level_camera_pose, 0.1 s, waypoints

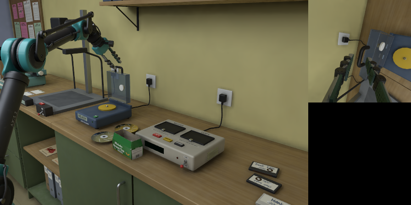R -213 247 1491, 46 74 48, -51 67 -54, 34. Camera 555, 0 30 95, 100 0 0
R447562623546574548449567446034

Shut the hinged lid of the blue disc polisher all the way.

R449565625546574549449567446008
